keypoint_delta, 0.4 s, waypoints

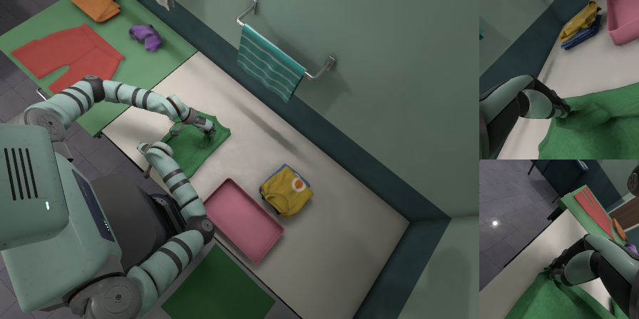R -271 1024 336, 0 100 0, -76 0 65, 0, tips 11 33 104, 18 41 105, 3 42 105. L -32 981 422, 16 98 -7, -99 16 5, 0, tips 10 -37 105, 19 -41 105, 3 -41 107. Base. Camera 1037, 9 95 31, 100 -10 0

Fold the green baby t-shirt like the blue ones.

R500502500501501500501501500t507536478i496476485m501488492 L463523537528493476526487471t508461476i496525485m502516490 B500500500
